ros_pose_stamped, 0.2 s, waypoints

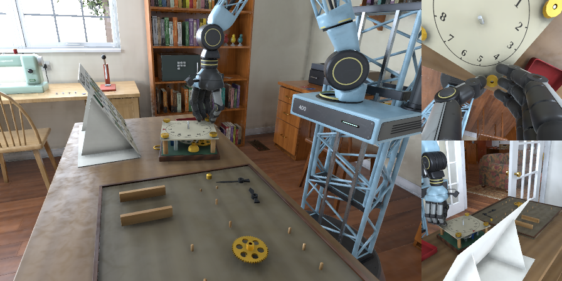R 481 -210 99, 0 0 -100, 23 -97 0, 21, tips 0 -22 175, 30 16 177, 0 22 178, -30 16 177. Base. Camera 912 663 396, -42 -83 -38, -89 45 2
pose: {position: {x: 0.4811, y: -0.2098, z: 0.0995}, orientation: {x: 0.993, y: 0.115, z: 0.000, w: 0.002}}
gripper: {position: 0.0208}
thumb: {thumb_x: 0.0000, thumb_y: -0.0223, thumb_z: 0.1753}
index: {index_x: 0.0303, index_y: 0.0158, index_z: 0.1772}
middle: {middle_x: 0.0000, middle_y: 0.0218, middle_z: 0.1780}
ring: {ring_x: -0.0303, ring_y: 0.0162, ring_z: 0.1768}
base: {forward: 0.0000, left: 0.0000, turn_left: 0.000}

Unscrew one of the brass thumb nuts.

pose: {position: {x: 0.4805, y: -0.2111, z: 0.0990}, orientation: {x: 0.942, y: 0.336, z: 0.000, w: 0.002}}
gripper: {position: 0.0061}
thumb: {thumb_x: 0.0000, thumb_y: -0.0160, thumb_z: 0.1734}
index: {index_x: 0.0303, index_y: 0.0163, index_z: 0.1771}
middle: {middle_x: 0.0000, middle_y: 0.0159, middle_z: 0.1761}
ring: {ring_x: -0.0303, ring_y: 0.0164, ring_z: 0.1768}
base: {forward: 0.0001, left: 0.0000, turn_left: 0.000}
